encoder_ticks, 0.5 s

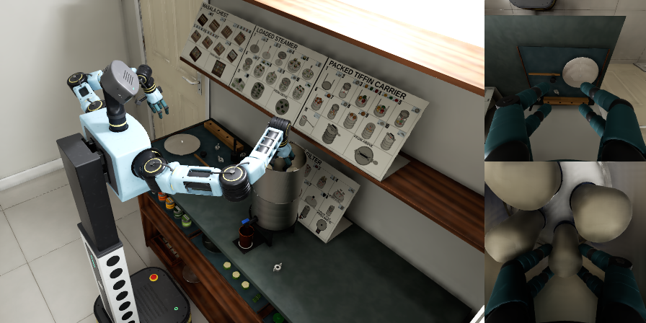R joints 107 61 -96 86 -83 82 89, 568 -335 345, 27 12 -96, -43 90 -1, 35, tips 19 -25 131, 19 26 131, -19 23 131, -19 -22 131. L joints 109 91 -90 137 -89 91 136, 380 312 333, 29 0 -96, -1 100 0, 43, tips 19 29 131, 19 -30 131, -19 -29 130, -19 29 131. Torso joints 813. Base. Camera -360 -1163 1317, 52 59 -62, 78 -63 5
3264,2741,955,3021,1108,2982,3064,35,19,-25,131,19,26,131,-19,23,131,-19,-22,131,3286,3082,1025,3605,1037,3086,3598,43,19,29,131,19,-30,131,-19,-29,130,-19,29,131,813,0,0,2048

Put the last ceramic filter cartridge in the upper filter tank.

3264,2740,955,3020,1108,2982,3063,43,19,-29,131,19,29,131,-19,27,131,-19,-26,131,3286,3082,1025,3605,1037,3086,3599,43,19,29,131,19,-29,131,-19,-29,131,-19,30,131,813,0,0,2048
